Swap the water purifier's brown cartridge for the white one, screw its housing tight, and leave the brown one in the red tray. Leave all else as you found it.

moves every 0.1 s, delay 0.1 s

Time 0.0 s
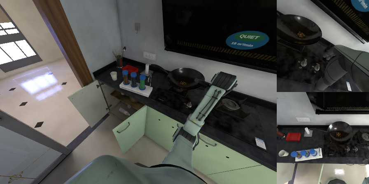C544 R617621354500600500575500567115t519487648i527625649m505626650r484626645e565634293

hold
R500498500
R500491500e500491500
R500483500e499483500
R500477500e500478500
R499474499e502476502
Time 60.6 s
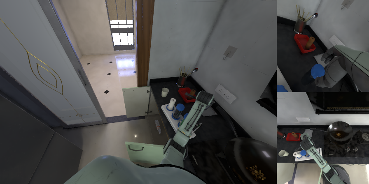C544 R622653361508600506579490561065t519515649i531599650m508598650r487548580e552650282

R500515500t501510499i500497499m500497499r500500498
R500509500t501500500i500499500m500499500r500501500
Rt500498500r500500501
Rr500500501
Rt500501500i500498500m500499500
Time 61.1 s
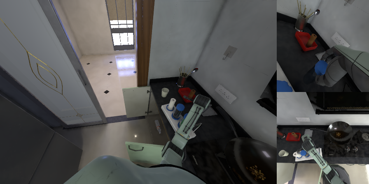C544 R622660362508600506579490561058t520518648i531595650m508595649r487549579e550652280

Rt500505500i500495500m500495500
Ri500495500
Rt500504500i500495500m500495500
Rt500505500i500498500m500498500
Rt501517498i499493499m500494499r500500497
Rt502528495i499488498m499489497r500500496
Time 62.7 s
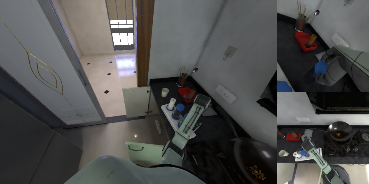C544 R622658361508600506579490561050t520521649i531590650m508591650r487550569e551652280

R494469504499493500500
R489461508500487500500
R484457511500482500500
R481456513500478500500
R478456515500476501500
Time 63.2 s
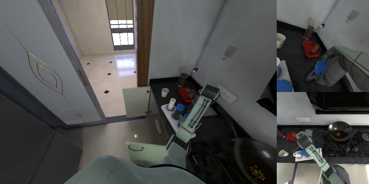C544 R617641365507600506565491575050t520521649i531590650m508591650r486551568e557645287

R478456515500477501500
R478457515500477501500
R473464515500477501500
R467474514500476501500
R461484513500475501500
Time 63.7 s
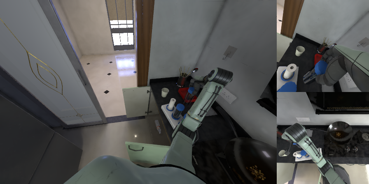C544 R602617374503600508522491597050t520521649i531590650m508591650r486551568e564631297

R458491512500476501500
R460498510500479501500
R466503508501482501500
R477506505500488501500
R486506503500493501500
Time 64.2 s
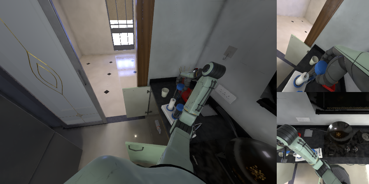C544 R581614379500600509483491598050t520521649i531590650m508591650r486551568e562627302

R494503501500496501500
R499501500
R500500500
hold
hold
R500502500
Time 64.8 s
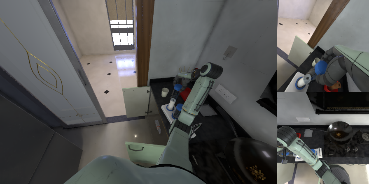C544 R579616380499600508478492597050t520521649i531590650m508591650r486551568e560628302

R500504500
R500505500
R500506500
R500506499
R500505499
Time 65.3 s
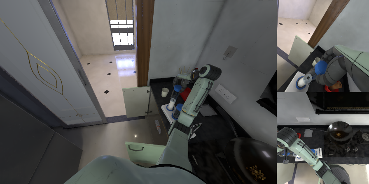C544 R579619380498600508478492597050t520521649i531590650m508591650r486551568e560629301

R500504500
R500503500
R500502500
hold
hold
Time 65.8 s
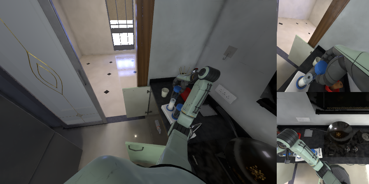C544 R579620380499600508478491597050t520521649i531590650m508591650r486551568e559631300

hold
R500508500
R500518500
R500529500
R500535500
R500536499
